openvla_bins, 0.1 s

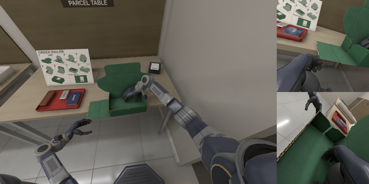R -55 66 774, -2 59 80, -100 3 -4, 65, tips 14 9 124, 21 88 125, 4 91 125, -12 92 122, -27 93 107. L -331 235 672, 76 15 63, 34 75 -57, 59, tips 15 -10 124, 21 -84 125, 4 -84 125, -12 -85 121, -28 -87 109. Base. Head -6 47. Camera 1449, 0 -68 -73

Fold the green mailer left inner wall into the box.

128 128 128 128 128 128 195 128 128 128 128 128 128 128 128 128 128 128 128 128 128 128 128 119 121 130 127 129 157 128 128 128 128 128 128 128 128 128 128 128 128 128 128 128 128 128 128 128 128
